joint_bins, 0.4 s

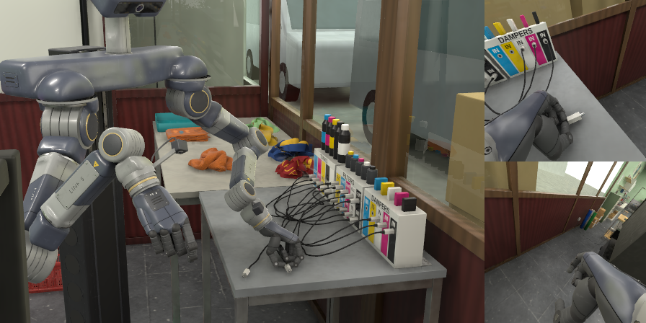R joints 65 45 -56 124 35 -102 50, 447 -269 234, 11 24 -97, 91 -42 0, 36, tips 15 12 111, 15 82 113, 7 44 74, -10 40 66, -21 39 60. L joints 73 52 -132 110 -7 -69 125, 418 197 -5, 25 -28 -93, -73 -68 0, 0, tips 18 -38 105, 19 -52 106, 6 -44 71, -10 -40 63, -21 -39 57. Torso joints 606. Base. Camera 1071 -1014 692, -53 80 -28, 83 55 0

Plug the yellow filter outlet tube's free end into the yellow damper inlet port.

128 128 128 128 128 128 128 96 128 128 128 128 128 128 128 128 128 128 128 128 128 128 128 130 133 136 138 136 123 122 0 127 135 134 127 122 134 128 128 125 128 128 126 128 128 126 128 128 128 128
